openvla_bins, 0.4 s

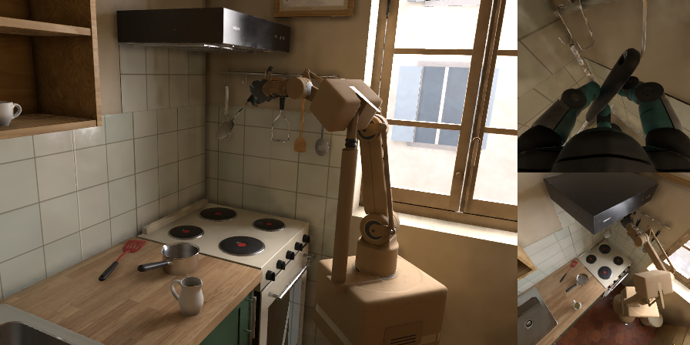R -14 -365 1892, -44 -6 90, 63 69 36, 30, tips 0 -17 122, 25 14 120, -27 15 120. Camera 1628, 4 -97 -24

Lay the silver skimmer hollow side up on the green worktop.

121 116 122 103 123 179 29 128 128 128 128 128 128 128 128 128
